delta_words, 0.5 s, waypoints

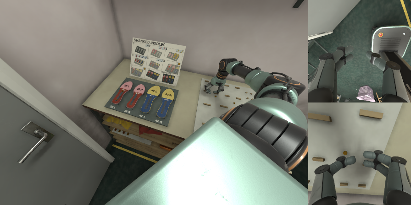R 417 625 576, -1 100 0, -99 -1 15, 15, tips 0 -17 129, 12 15 131, -12 15 131. L -327 738 -121, -9 99 -10, 86 12 49, 30, tips 0 24 145, 12 -23 147, -12 -23 147. Base. Head -36 52. Camera 1512, 0 79 61, 100 0 0

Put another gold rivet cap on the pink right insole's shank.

R right 42 down 5 away 2 ccw 4 close 1t500500500i500500500m500500500 L right 0t500500500i500500500m500500500 B500500500
